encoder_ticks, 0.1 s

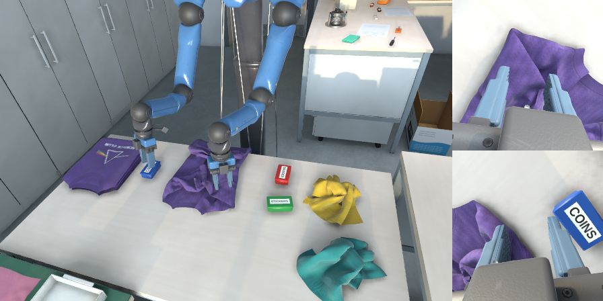R joints 3 27 86 0 -101 26, 632 -243 927, 21 -1 -98, -48 -87 -9, 46. L joints -13 36 67 -3 -96 46, 657 95 907, 13 2 -99, 55 -83 6, 42. Torso joints 697. Base. Camera 1386 421 1713, -72 -30 -63, -32 94 -8
2079,2358,3023,2045,900,2349,46,1901,2460,2813,2016,953,2573,42,697,0,0,2048

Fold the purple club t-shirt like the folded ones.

2083,2360,3016,2052,898,2429,46,1902,2465,2796,2023,959,2666,42,697,0,0,2048
